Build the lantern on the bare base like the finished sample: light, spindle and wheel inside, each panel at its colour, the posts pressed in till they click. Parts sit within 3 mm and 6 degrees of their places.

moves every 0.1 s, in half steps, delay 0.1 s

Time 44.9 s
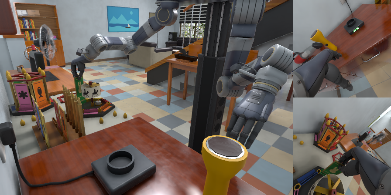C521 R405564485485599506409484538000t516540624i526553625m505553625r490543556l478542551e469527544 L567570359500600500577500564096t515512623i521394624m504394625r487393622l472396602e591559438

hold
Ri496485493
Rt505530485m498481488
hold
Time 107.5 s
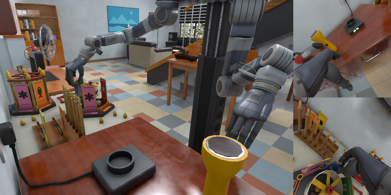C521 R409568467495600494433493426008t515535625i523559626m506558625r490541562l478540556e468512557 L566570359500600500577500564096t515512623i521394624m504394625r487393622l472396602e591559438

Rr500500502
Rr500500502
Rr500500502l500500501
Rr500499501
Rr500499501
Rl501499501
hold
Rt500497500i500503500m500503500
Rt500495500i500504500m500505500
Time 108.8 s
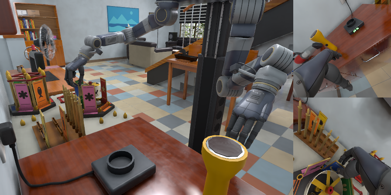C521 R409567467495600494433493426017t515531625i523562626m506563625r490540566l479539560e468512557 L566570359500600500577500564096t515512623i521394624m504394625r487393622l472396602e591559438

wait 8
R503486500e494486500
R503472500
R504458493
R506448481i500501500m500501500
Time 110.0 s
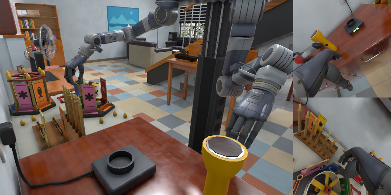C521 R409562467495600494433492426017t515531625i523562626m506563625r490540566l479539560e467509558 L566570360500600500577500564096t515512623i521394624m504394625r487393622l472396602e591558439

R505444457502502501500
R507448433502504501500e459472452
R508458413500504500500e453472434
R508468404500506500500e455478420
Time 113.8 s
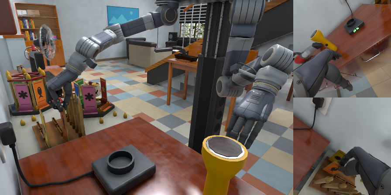C521 R422566397495600495423493437000t515538625i524552626m507553624r491540561l480540555e456507494 L566571359500600500577500564096t515512623i521394624m504394625r487393622l472396602e591559439

R503404503500502500500
R502400501500506500500t505518494i498496498m499493497r499501498l500501498e491452492
R502402501500514500500e493444486
R502408501500518500500
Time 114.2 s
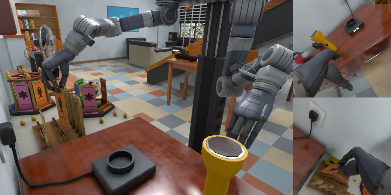C521 R422547397494600495421493439000t513539625i524550625m506555625r491540558l479540553e453498495 L567570359500600500577500564096t515512623i521394624m504394625r487393622l472396602e591559439

R502420507501520498500i499496498m500494497r500501498l500501499
R504430517500520500500
R510432535500522500500
R516432555500526500500r500502499l500501499e490462521
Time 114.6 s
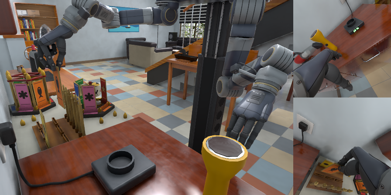C521 R423527399494600496412493453000t513538625i523550625m506554625r490541556l478541551e452486494 L567571359500600500577500564096t515512623i521394624m504394625r487393622l472396602e591559438

R525444573500526500500e489466541
R530464586500528500500e489478551
R535490592500530500500
R538510595503530500500
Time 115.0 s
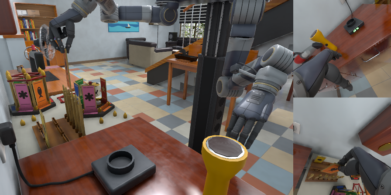C521 R428516416493600497404492472000t513538625i523550625m506555625r490543556l478542551e450481504 L567570359500600500577500564096t515512623i521394624m504394625r487393622l472396602e591559438

R536530593503528500500t506519493
R532546590501528498500e497524547
R529558587501530498500e498528548
R527562583500530500500e502532541
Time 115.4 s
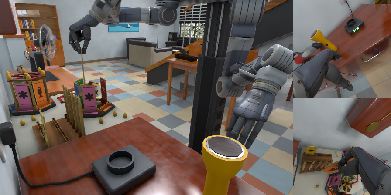C521 R435524436492600499400492494000t514538625i523550626m506555625r490543556l478542551e449487515 L567570359500600500577500564096t515512623i521394624m504394625r487393622l472396602e591558439

R523566578500530500500e502510538
R519570576501530498500e502486535
R515572575501530498500e503494534
R513572571501528498500e503496531
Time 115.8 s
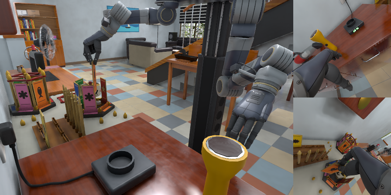C521 R440539453492600501402492517000t514538625i523550626m506555625r490543556l478542551e450487524 L566570359500600500577500564096t515512623i521394624m504394625r487393622l472396602e591559438

R508570567500524500500e505506528
R505564562502520501500
R502558554501514498500
R499548544501508498500
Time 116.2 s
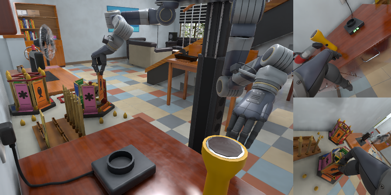C521 R441554468492600503406492534000t514538625i523550626m506555625r490543556l478542551e451491532 L566570359500600500577500564096t515512623i521394624m504394625r487393622l472396602e591559439

R500532528
R500518516
R501508508
hold
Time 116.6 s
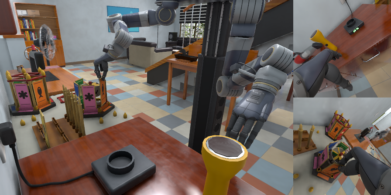C521 R441561473493600503407492536000t514538625i523550626m506555625r490543556l478542551e452494535 L566570359500600500577500564096t515512623i521394624m504394625r487393622l472396602e591559439

Rt507519493i499497498
hold
hold
R501500498500512500500
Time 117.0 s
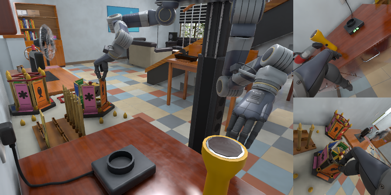C521 R441561473493600503407492536000t514539625i523551626m506554625r490543556l478542551e452494536 L566570359500600500577500564096t515512623i521394624m504394625r487393622l472396602e591559439

R500500497501522498500e495510475
R500500497500524497500
R500500500500520497500e495496478
R502500501501514498500e493482481
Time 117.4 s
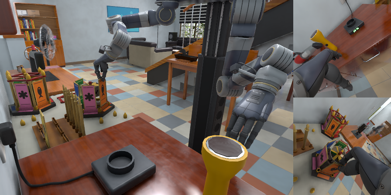C521 R440562473495600504413494550000t515539625i523551626m506554625r490543556l478542551e451495531 L566570359500600500577500564096t515512623i521394624m504394625r487393622l472396602e591559439

R502498501500508500500
Re498492493
hold
hold
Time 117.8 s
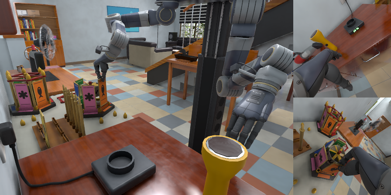C521 R440562473495600505416494554000t515539625i523551626m506554625r490543556l478542551e451493529 L566570359500600500577500564096t515512623i521394624m504394625r487393622l472396602e591559439

hold
hold
R500500503500496500500
R500502503500492500500
hold
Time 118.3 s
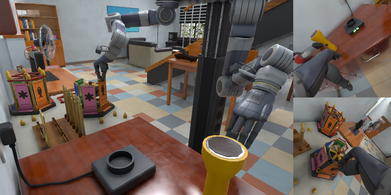C521 R440562473496600505415494553000t515539625i524551626m506554625r490543556l478542551e451493530 L566570359500600500577500564096t515512623i521394624m504394625r487393622l472396602e591559439

R502500501
R502504501500498500500
R502508501
R502510501
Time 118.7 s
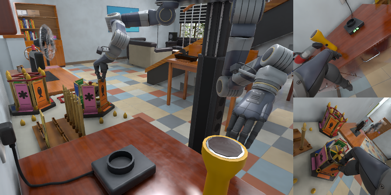C521 R440563473496600505414494550000t515539625i524551626m506554625r490543556l478542551e451493530 L566570359500600500577500564096t515512623i521394624m504394625r487393622l472396602e591559439

R502510501
hold
hold
hold
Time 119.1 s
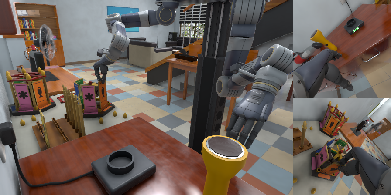C521 R440565473496600505414494550000t515539625i524551626m506554625r490543556l478542551e451494530 L566570359500600500577500564096t515512623i521394624m504394625r487393622l472396602e591559439

hold
hold
hold
R504506501500494500500
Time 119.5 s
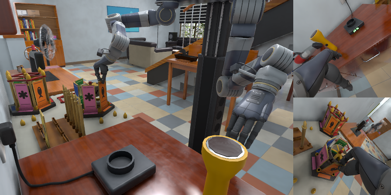C521 R440565473496600505414494550000t515539625i524551626m506554625r490543556l478542551e451494530 L566570359500600500577500564096t515512623i521394624m504394625r487393622l472396602e591559439

R506510500500486500500
R504510501500484500500
R502506501499486502500t505515495i500499500m499495498
R502504501500492500500t501505499m500499500
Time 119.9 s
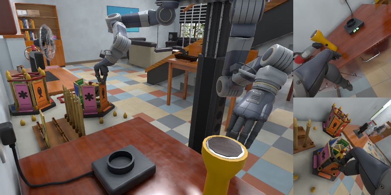C521 R441567473495600504409494542000t515539625i524552626m506554625r490543556l478542551e451494532 L566570359500600500577500564096t515512623i521394624m504394625r487393622l472396602e591559439

R502500501500496500500t499499500i499500500m500501500
Rt499497500i499500500m500502500
Rt500497500i500502500m500504500
Rt500496499i500507501m500505500
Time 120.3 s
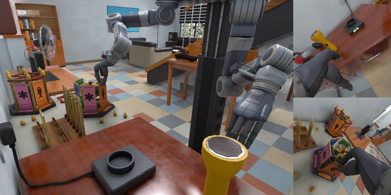C521 R440567473495600504408494539003t514536625i523553626m506556625r490543556l478542551e452493533 L566570359500600500577500564096t515512623i521394624m504394625r487393622l472396602e591559439

Ri500504498m500503500r500498504l500498503
Rt500499499i500508500m501500500r500499504l500499503
Rt501501500i501507500m500499500r500498507l501498506
Ri501503500l500499504
